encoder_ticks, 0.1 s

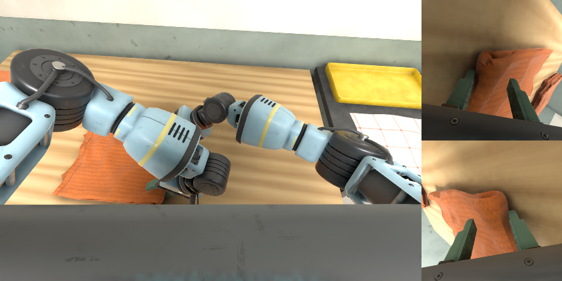R joints 74 9 -76 71 81 -46 -126, 512 122 36, 7 71 -70, -7 -70 -71, 49. L joints 103 2 -126 106 83 -102 103, 325 144 36, 8 72 -69, 7 69 72, 48. Torso joints 467. Base. Head 0 57. Camera 144 0 571, 54 0 -84, 0 -100 0
2894,2149,1179,2854,2964,1525,615,49,3222,2075,610,3253,2992,888,3215,48,467,0,0,2048,2047,2699

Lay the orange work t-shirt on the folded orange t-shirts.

2890,2154,1182,2856,2968,1527,608,45,3217,2068,610,3243,2993,886,3213,46,467,0,0,2048,2047,2699
